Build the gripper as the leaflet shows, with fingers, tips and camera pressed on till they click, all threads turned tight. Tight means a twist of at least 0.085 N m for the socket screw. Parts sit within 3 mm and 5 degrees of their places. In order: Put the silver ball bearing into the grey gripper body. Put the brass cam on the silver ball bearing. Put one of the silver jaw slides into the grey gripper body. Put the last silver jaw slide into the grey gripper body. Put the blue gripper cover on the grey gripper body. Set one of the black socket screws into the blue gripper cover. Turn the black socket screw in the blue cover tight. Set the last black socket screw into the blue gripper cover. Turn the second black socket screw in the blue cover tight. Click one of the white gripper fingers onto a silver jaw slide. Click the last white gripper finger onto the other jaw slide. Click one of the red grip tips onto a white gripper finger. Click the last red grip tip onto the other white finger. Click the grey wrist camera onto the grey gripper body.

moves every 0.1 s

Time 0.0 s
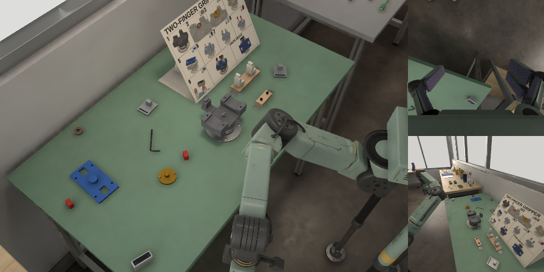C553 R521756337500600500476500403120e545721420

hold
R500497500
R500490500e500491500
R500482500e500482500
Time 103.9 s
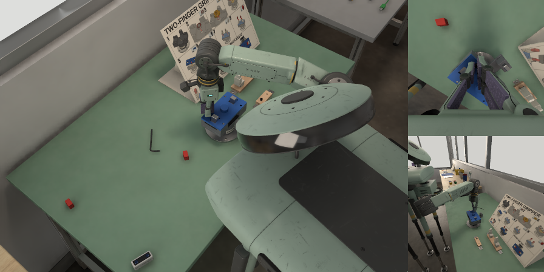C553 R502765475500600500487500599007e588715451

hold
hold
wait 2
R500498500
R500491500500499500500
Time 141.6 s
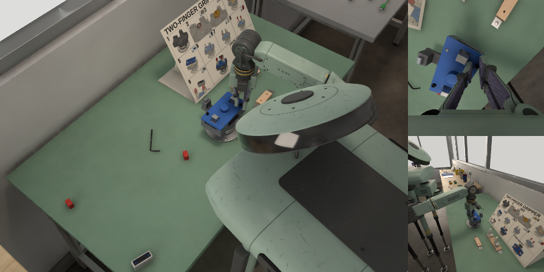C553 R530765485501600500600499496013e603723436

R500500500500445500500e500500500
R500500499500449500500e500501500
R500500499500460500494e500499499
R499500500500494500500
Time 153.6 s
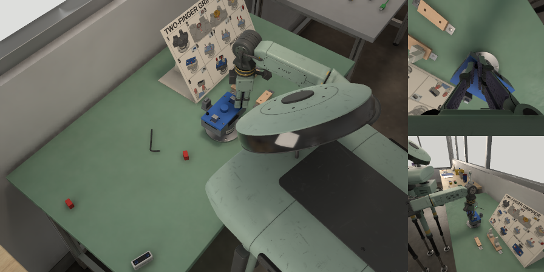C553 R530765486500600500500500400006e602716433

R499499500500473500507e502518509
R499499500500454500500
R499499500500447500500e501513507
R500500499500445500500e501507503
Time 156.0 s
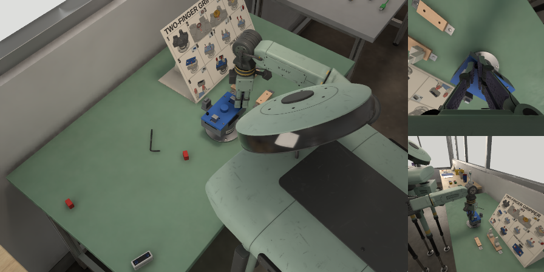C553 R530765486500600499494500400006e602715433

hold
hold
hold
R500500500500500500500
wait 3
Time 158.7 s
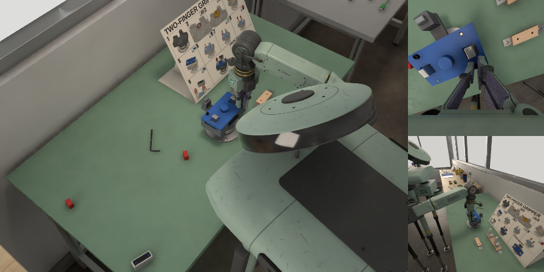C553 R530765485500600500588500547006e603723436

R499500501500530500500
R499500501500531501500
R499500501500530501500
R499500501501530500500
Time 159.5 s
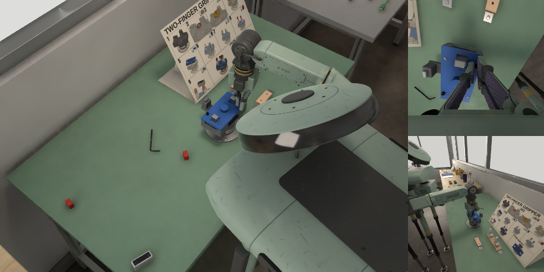C553 R530765485501600500589499454005e602715433

R499500501501530500500e502506502
R499500501500530500500
R499500501500530500500e500500500
R500500501501530501500e501506502
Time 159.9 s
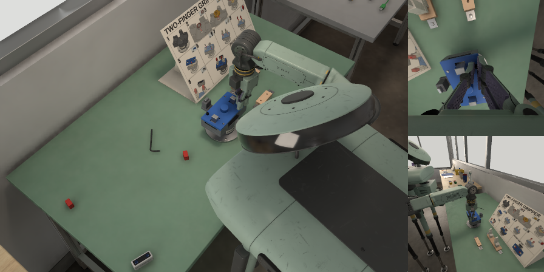C553 R530765486501600500559499420005e602715433

R500500501501529501500
R500500500500530500500e500500500
R499500501500530500500e501505503
R500500500500530500500
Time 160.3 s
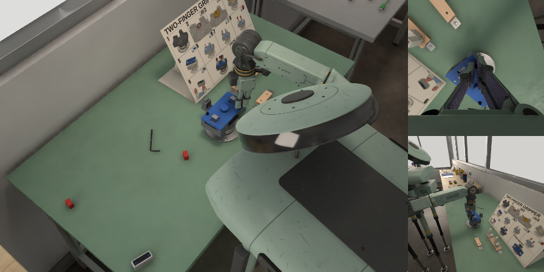C553 R530765486500600500523500403004e602716433

R500500500500529500500e499493496
R500500500500527500500e501505502
R499500500500517500500
R499500500500506500500
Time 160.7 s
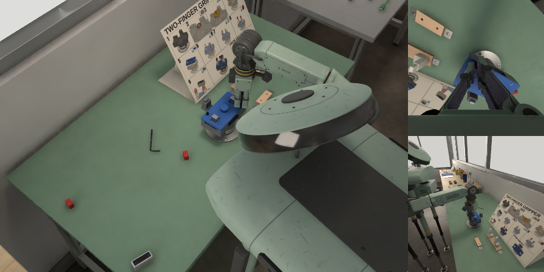C553 R530765486500600500486500401004e602716433

hold
hold
R499500500500488500510e502509504
R499500500500475500507
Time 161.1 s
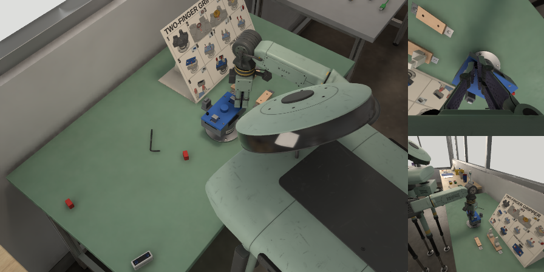C553 R530765486500600500498500400007e603717434

R499500500500461500500
R499501499500450500500
R500501499500446500500e501508503
R500501500500445500500e500497498
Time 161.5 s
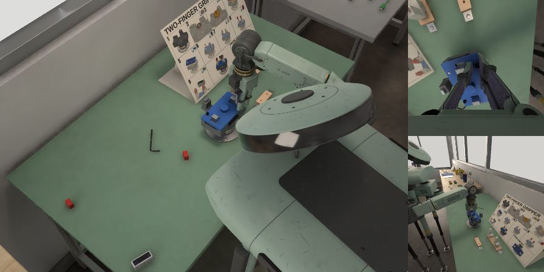C553 R530765485500600500566500425013e603723437

R500501499500444500500e500499499
R500501500500445500500e501502500
R500501500500445500500e500502501
R500501500500447500500e499497499
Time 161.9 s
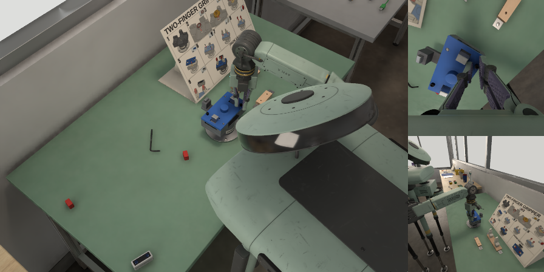C553 R530765485500600500600500498013e603723437

R499501499500457500500e500498499
R499501500500468500500
R500501500500482500500
R500501500500494500487
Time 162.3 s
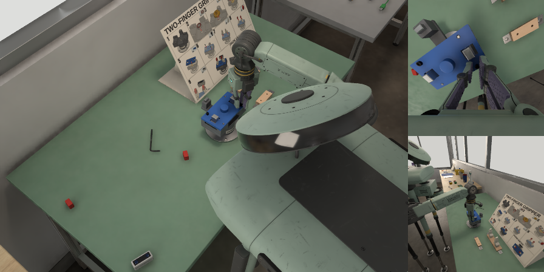C553 R529765485500600500593500537013e603724437

hold
R500500500500501500500
R499500500500502500500
R499500500500505500500
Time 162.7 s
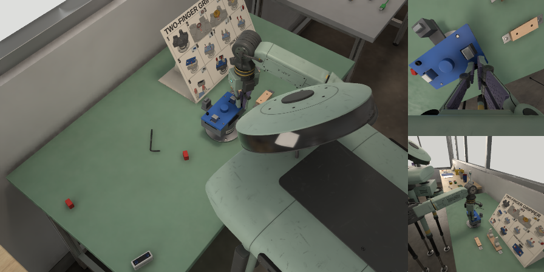C553 R530765485500600500593500537006e603724437

R499500500500515500500
R499500501500525500500
R499500501500530500500
R499500501501531501500
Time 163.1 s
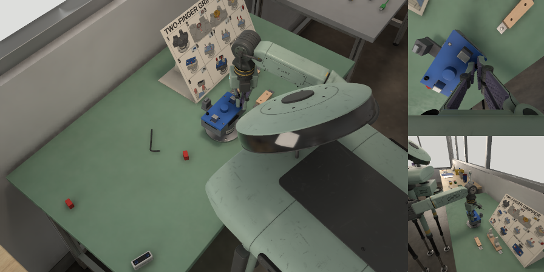C553 R530765485501600500600499506004e603720435

R499500501501531501500
R499500501500529500500
R499500501500522500500
R500500500500492500500
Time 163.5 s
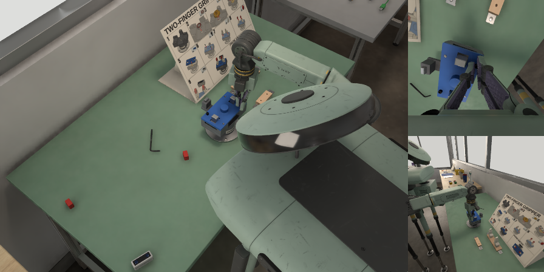C553 R530765485500600500594500466004e602714433

hold
hold
hold
hold
R499500500500506500500
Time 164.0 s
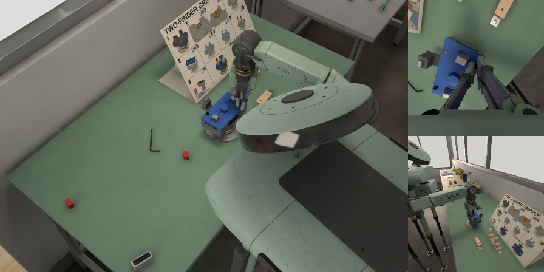C553 R530765485500600500598500479004e603716433

R499500500500512500500
R499500500500514500500
R499500500500513500500
R499500500500509501500
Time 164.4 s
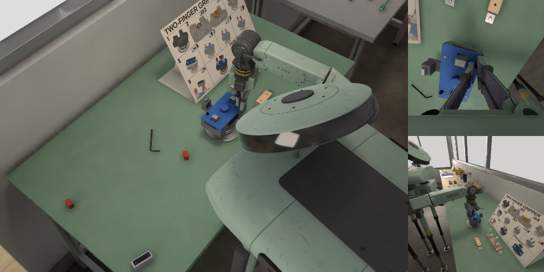C553 R530765485501600500592500462004e602714432

hold
hold
R499500500500501500510
R499500500500500500507
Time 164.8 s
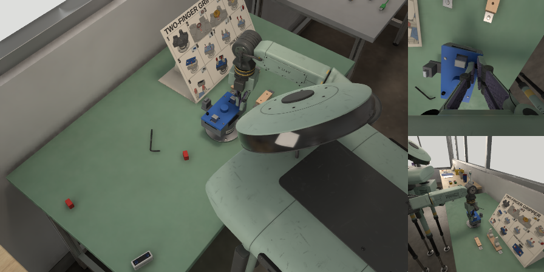C553 R530765485500600500591500459005e602713432

R499500500500500500500
hold
hold
hold
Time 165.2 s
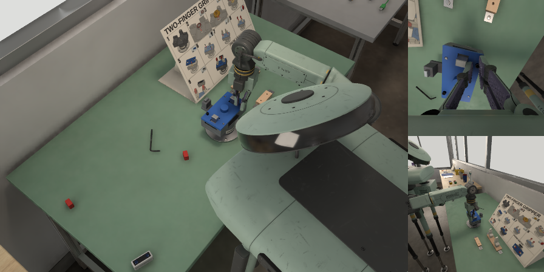C553 R529765485500600500591500459013e602713432

R500500500
R500493500500499500500e501506504
R500484502500496500500e499505506
R500479512500488500500
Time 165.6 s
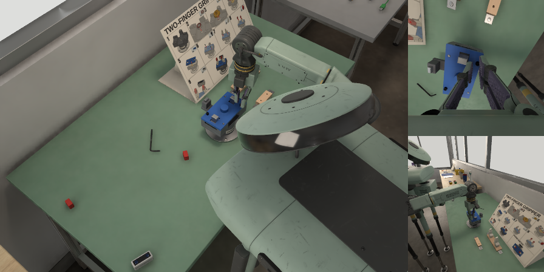C553 R529761486500600500592500461013e602715433

R501480524500480500515
R500488535500471500500
R500497542500464500500
R500505542500461499500
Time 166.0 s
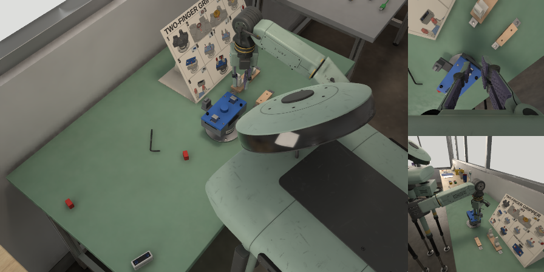C553 R530756500499600500600501502023e596718443

R501511539501462499500
R501514538501462500500e485504518
R501515540501462500500e484503517
R501520540502463500500
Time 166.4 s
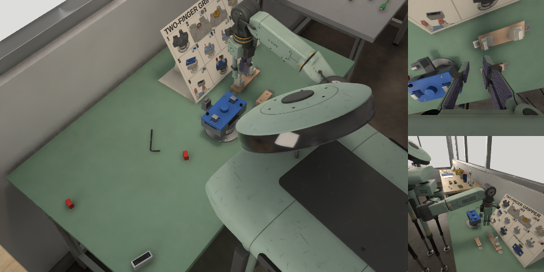C553 R530762519500600499579501562028e589722453

R500527536501468500500
R500532523501480500500
R500533509501492500500
R500527502
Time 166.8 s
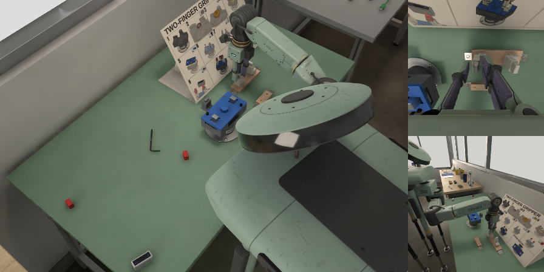C553 R530775527500600499561501580028e586730459

R500519501
R500509500501500500500
hold
hold
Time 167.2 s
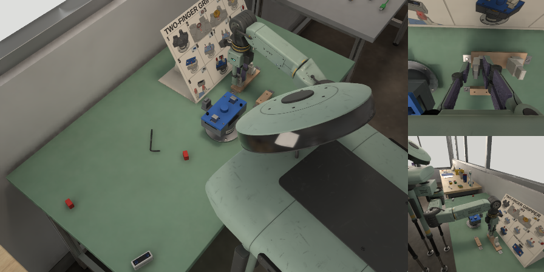C553 R530779527500600500561500580028e587733459

hold
R500503500
R500505500
R501506501500501500500
R501505501
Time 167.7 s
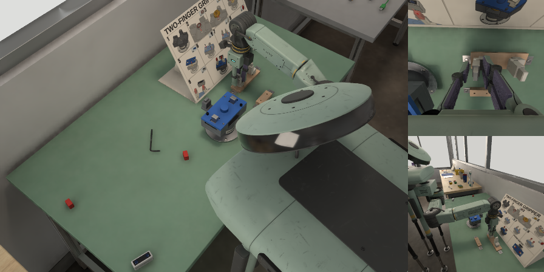C553 R530780528500600500561500579028e587734459

R501503500
hold
hold
R499500500500500500472
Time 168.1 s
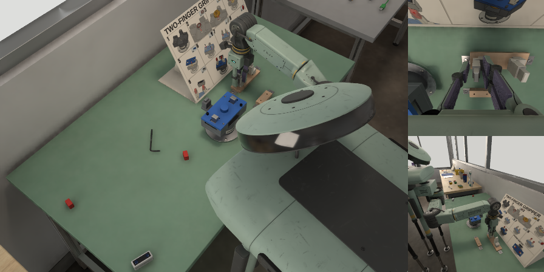C553 R531781528500600500561500579028e588734458

hold
hold
hold
hold
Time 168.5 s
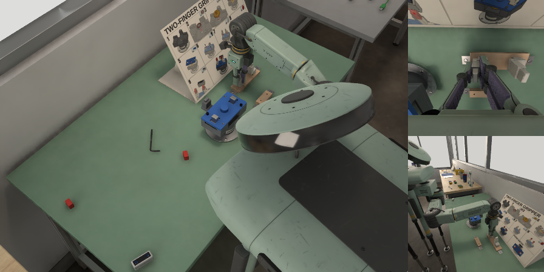C553 R530781528500600500561500579014e587734459

hold
hold
hold
hold
hold
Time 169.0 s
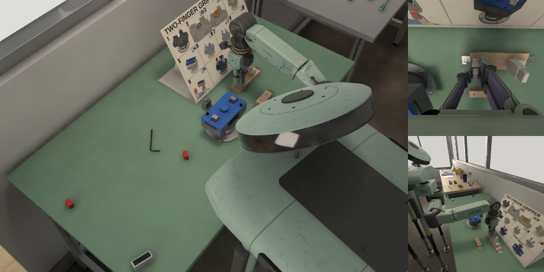C553 R530781528500600500561500579013e587734459

R499491500
R499481499
R498472492
R496467484
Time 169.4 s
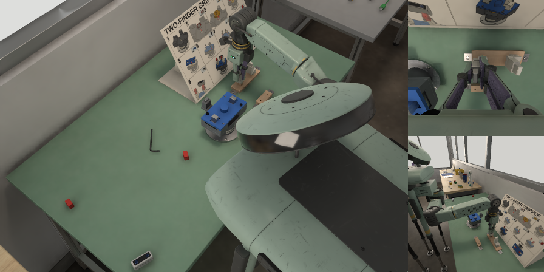C553 R530774526500600500561500579013e587730458

R494463474
R493462466
R492464463
R491468461
